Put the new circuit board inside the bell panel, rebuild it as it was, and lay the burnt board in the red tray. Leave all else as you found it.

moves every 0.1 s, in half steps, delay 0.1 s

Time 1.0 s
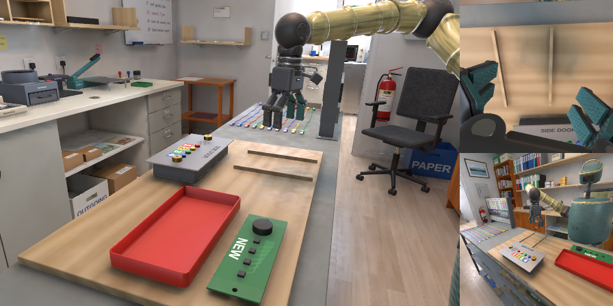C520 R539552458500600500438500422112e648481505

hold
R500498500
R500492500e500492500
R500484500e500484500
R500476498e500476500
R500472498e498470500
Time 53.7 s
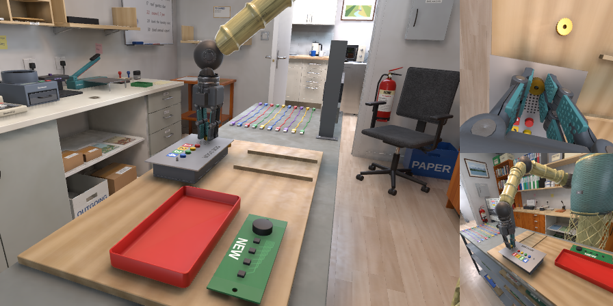C520 R486569487500600500593500464021e581438489

R500500498498390500500
R500500498498390500500
R500500498500390500500e514528520
R500500498500392500500
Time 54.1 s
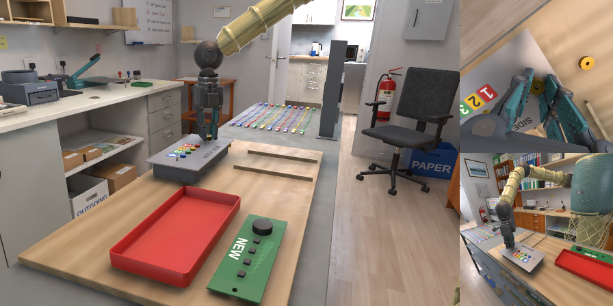C520 R486569487500600500590500544021e586445495

R500500498500392500500
R502500498500392498500
R502500498500394498500
R502500498500396500500
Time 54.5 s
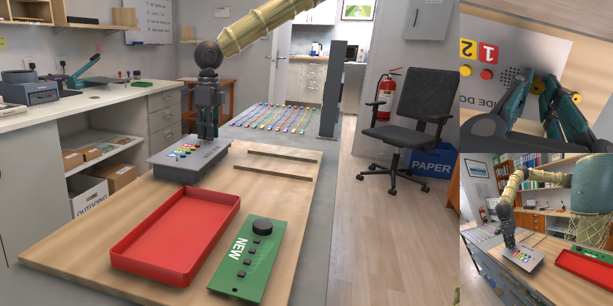C520 R486569487500600500531500595021e589450499

R500500498498396500500
R500500498500396500500
R500500498500396500500
R500500498500396498500
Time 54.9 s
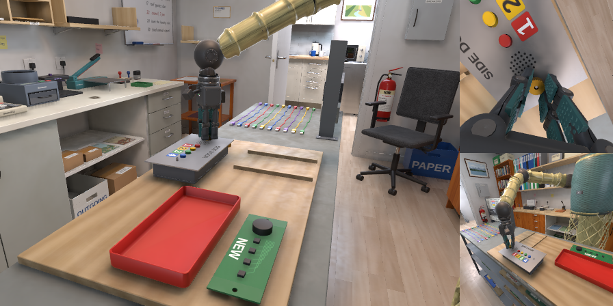C520 R486569487500600500455500589021e591455501

R502500498500398498500e505514505
R502500498498398500500
R502500498498398500500
R500500498500396500500
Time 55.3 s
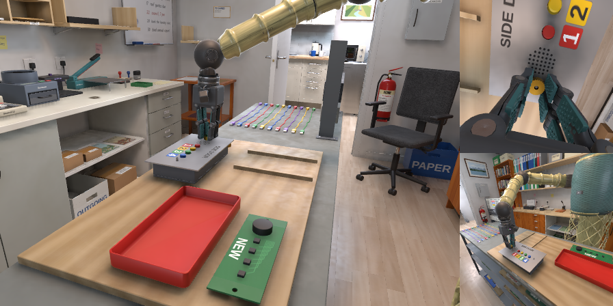C520 R486569487500600500405500533021e593459503

R500500498500398500500
R500500498500398500500
R500498498500396500500
R500498498500396500500
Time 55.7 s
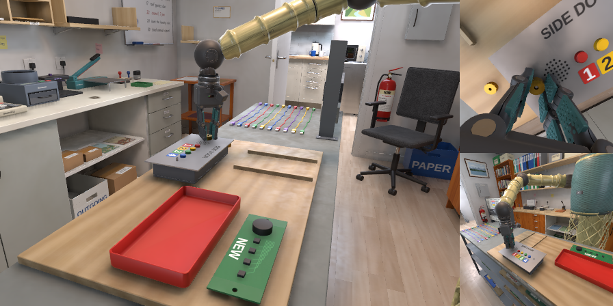C520 R486569487500600500409500458021e594462504

R500498498500396500500
R500498498500398500500
R500498498502410500500
R500500498502448500500
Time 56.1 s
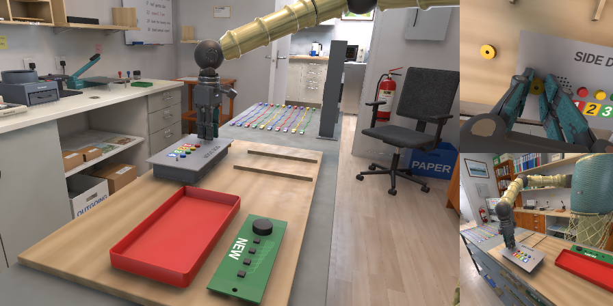C520 R486569487500600499463499407021e595465505

R500500498500482500500
hold
hold
R500500498500500500517
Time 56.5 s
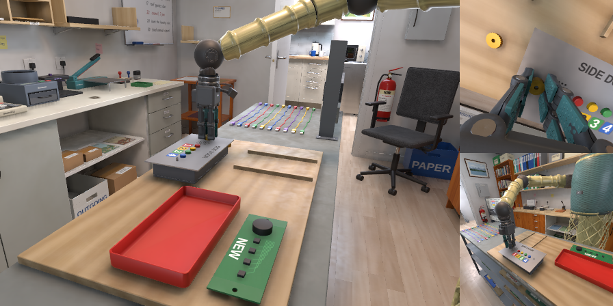C520 R486569487500600500478500402021e595466506

R500498498
R500498500
hold
R500500500500514500500
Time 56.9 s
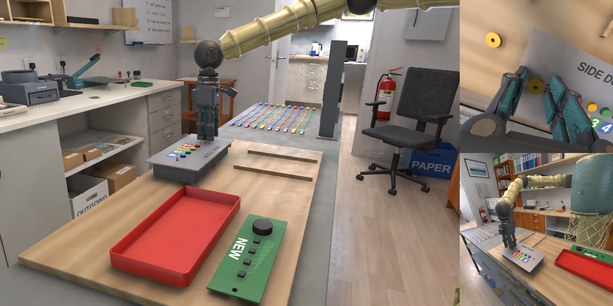C520 R486569487500600500478500402038e595466506

R500500500500552500500
R500500500500586500500
R500498498500600500500
R502500498500602500500
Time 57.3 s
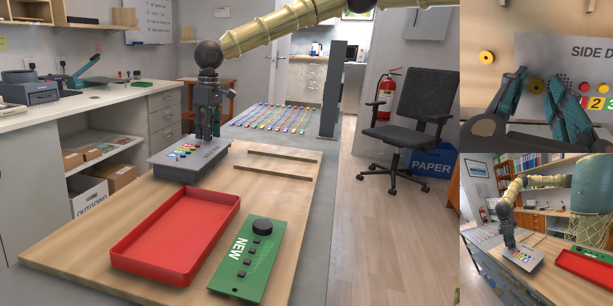C520 R486569487500600500438500421038e595465505

R502500500500604500500
R500500500500604500500
R498498500500604500500
R500498500500604500500e490478492
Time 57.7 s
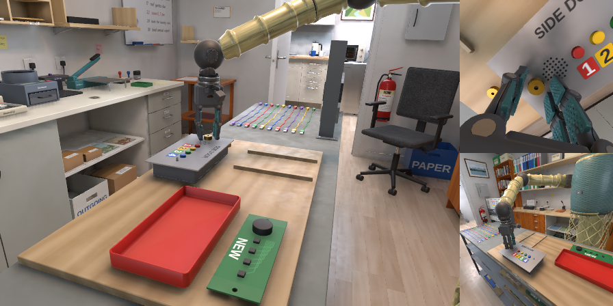C520 R486569487500600500401500487038e594462504

R500498500500602500500
R500500498500602500500
R500500498500602500500
R500498500500604500500
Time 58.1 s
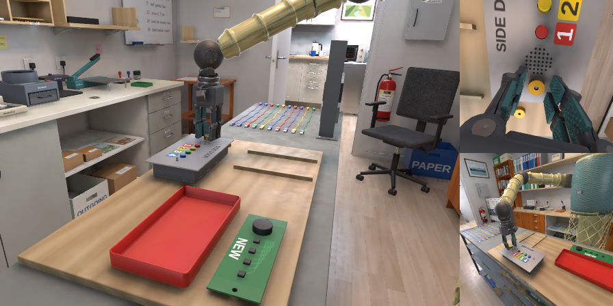C520 R486569487500600500420500560038e592458503

R500500500500602500500
R502500500500602500500
R500500500500602500500
R500498500500604500500
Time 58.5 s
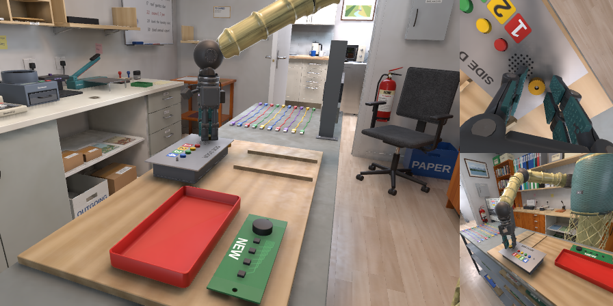C520 R486569487501600500484500599038e590455501

R500500498500604500500e489474486
R500500498500606500500
R500498498500608500500
R500498500500608500500
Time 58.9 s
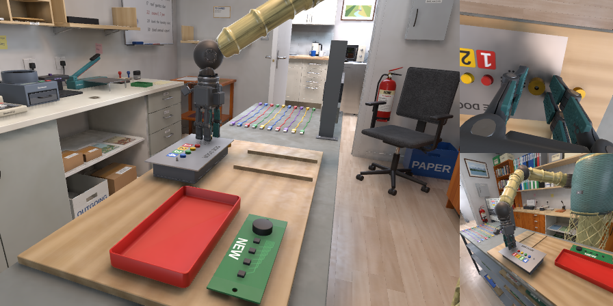C520 R486569487500600499559500581038e588450498

R500500500500608500500
R500498500500608500500
R500498498500608500500e481468475
R500500498502608500500
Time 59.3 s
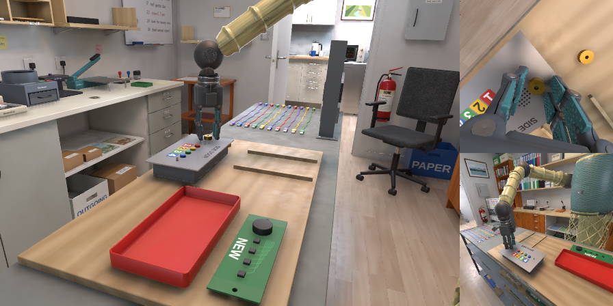C520 R486569487500600499599500513038e586445495

R500498498502608500500
R502500498500608500500
R500498502500608500500
R500500500500608500500
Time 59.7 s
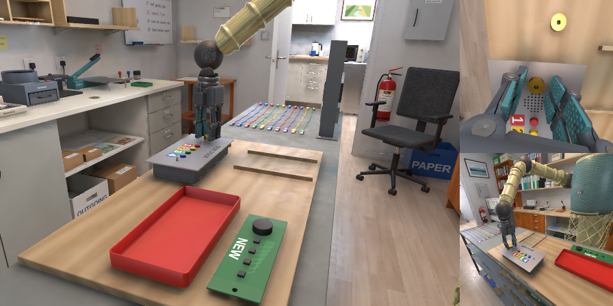C520 R486569487500600500578500437038e581438489

R498498500500588500500
R500498498500544500500
R502500500500512500500
hold
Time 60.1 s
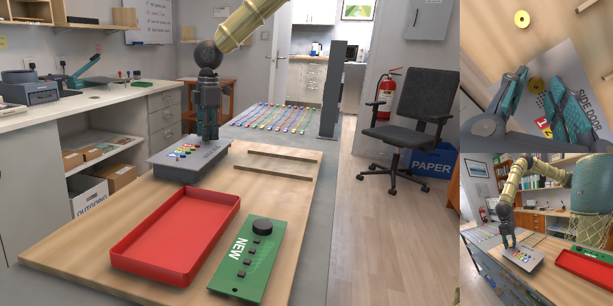C520 R486569487500600500537500407038e578434484

hold
R500500498500500500481
R500500498500492500500
R500500500500454498500
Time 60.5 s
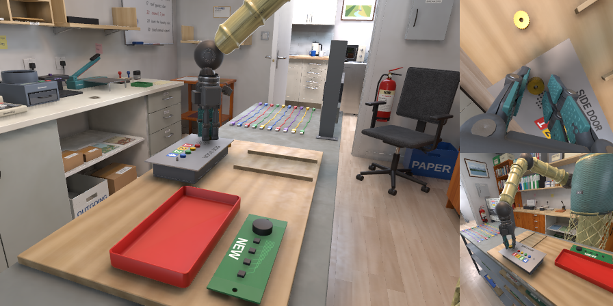C520 R486569487500600500538500407023e578434484

R500500498500414498495e514520522
R500500498500396500500
R500500498500390500500
R500500498498390500500
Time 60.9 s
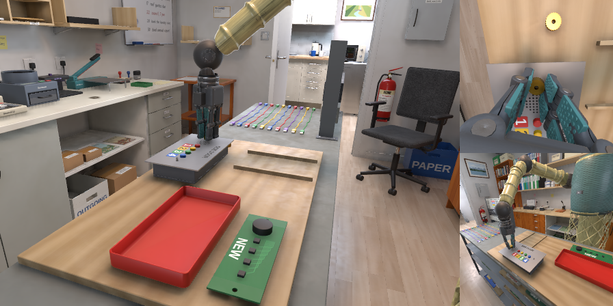C520 R486569487501600500585500447021e580438488

R500500498498392500500
R500500498498394500500
R500500498500390500500
R500500498500392500500
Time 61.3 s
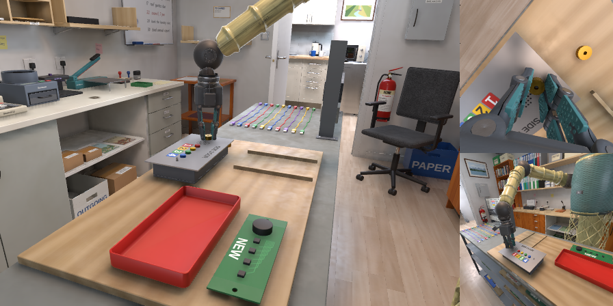C520 R486569487501600500597499525021e585444494

R500500498498392500500
R500500498498392500500e515520515
R500500498500392500500
R500500498500394500500
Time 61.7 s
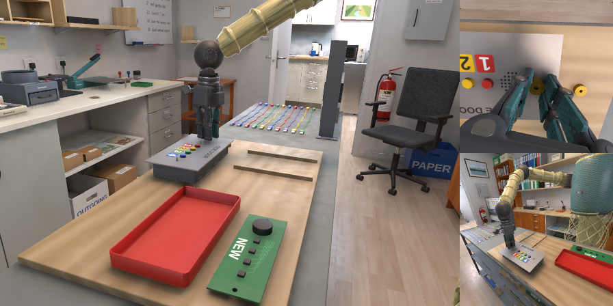C520 R486569487500600500549500587021e588449498

R500500498500396500500
R500500498500396500500
R500500498500396500500
R500500498500396498500
